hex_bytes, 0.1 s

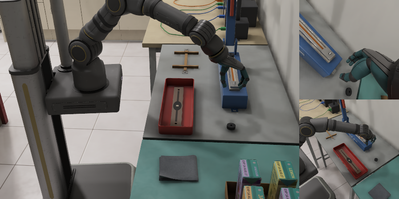R 251 622 1089, 0 100 1, 100 0 -6, 37, tips 12 15 105, 18 64 105, 3 64 106. Base. Camera 729, -2 52 85, 100 4 0

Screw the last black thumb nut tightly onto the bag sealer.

6E57F78448028108318B0800800800800800800800800800800800800
